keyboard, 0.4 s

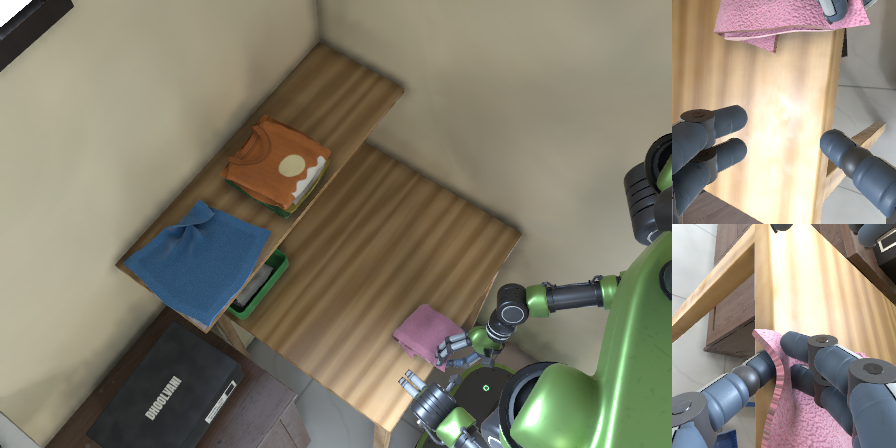R 197 1673 441, -84 48 -26, -55 -74 39, 1, tips 0 -11 147, 12 6 149, -12 8 147. L 127 1632 364, -28 79 54, 67 56 -48, 46, tips 0 32 145, 12 -31 146, -12 -31 146. Base. Camera 2493, -4 90 44, 100 4 0

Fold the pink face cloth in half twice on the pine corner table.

R> r20 w10 k1 l1 x1 L> x1
